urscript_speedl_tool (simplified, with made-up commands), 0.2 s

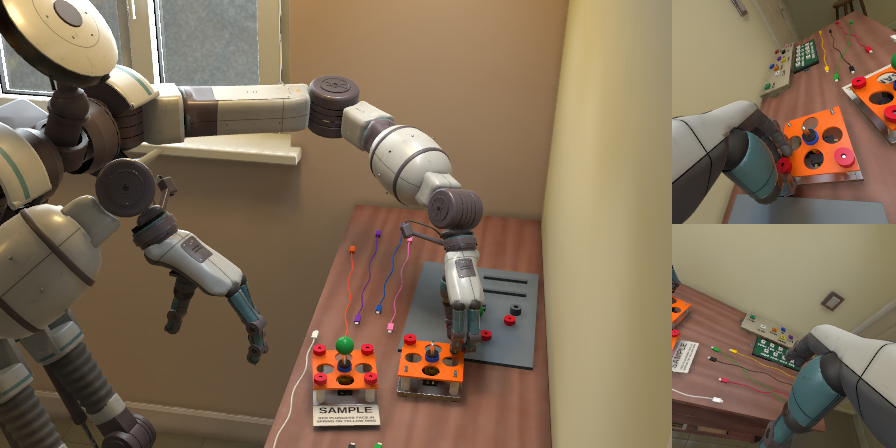R -170 741 1108, 0 100 0, 92 0 -40, 119, tips 21 -14 152, 30 130 154, 6 130 155. L 244 987 1471, 0 100 -4, -21 4 98, 28, tips 21 -34 153, 34 -82 155, 9 -83 155. Base. Camera 1059, 0 45 89, 100 -1 0

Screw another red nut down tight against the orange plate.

right: speedl(in_tool([0.000, 0.000, 0.000, 0.00, 0.00, 0.00]), a=5)
right: rq_move(0)
right: set_thumb([0.000, 0.000, 0.000])
right: set_index([0.000, 0.000, 0.000])
right: set_middle([0.000, 0.000, 0.000])
left: speedl(in_tool([0.003, 0.000, 0.001, -0.13, -0.05, -0.94]), a=5)
left: rq_move(196)
left: set_thumb([0.000, 0.000, 0.000])
left: set_index([0.000, 0.000, 0.000])
left: set_middle([0.000, 0.000, 0.000])
set_base([0.000, 0.000, 0.00])
